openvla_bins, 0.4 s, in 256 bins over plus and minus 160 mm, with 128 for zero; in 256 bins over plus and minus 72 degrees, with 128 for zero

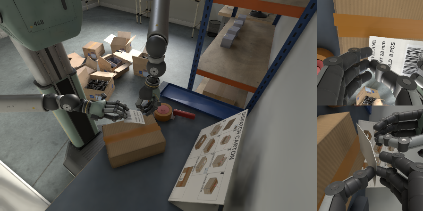R -161 47 764, 95 26 19, 31 -65 -70, 0, tips 0 0 141, 23 23 146, 0 13 144, -23 23 147. L -66 22 786, -24 72 65, -91 7 -41, 0, tips 0 7 145, 23 -6 146, 0 -7 147, -23 -3 146. Base. Camera 776, 4 -69 -72

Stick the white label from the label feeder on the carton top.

117 148 143 129 115 140 0 128 128 128 128 128 128 128 128 128 128 128 128 111 147 140 132 136 120 0 128 128 128 128 128 128 128 128 128 128 128 128 128 128 128
